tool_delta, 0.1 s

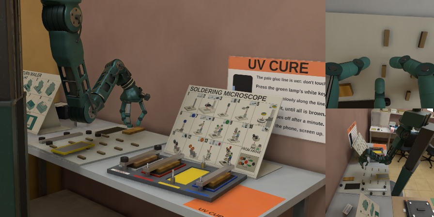R -123 370 1676, 1 100 -1, -95 1 -32, 39, tips 0 -28 153, 24 14 153, -24 14 152. Base. Camera 467, 0 18 98, 100 -2 0

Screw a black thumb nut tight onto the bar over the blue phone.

R456522501499499480501i500500500m500500500 B500500500
